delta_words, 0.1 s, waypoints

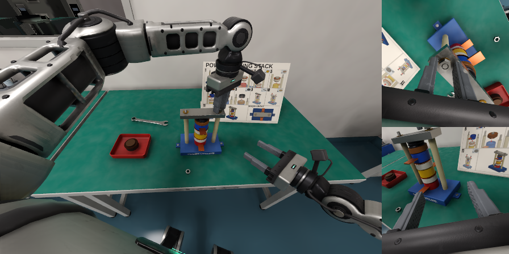R 214 361 241, -60 17 78, 79 0 61, 68. L 101 272 360, 0 100 0, -76 0 -65, 25. Base. Head 17 46. Camera 491, 0 72 70, 100 0 0

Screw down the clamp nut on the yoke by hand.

R right 1 tipaway 0 L right 0 ccw 16 close 1 B500500500 E499499
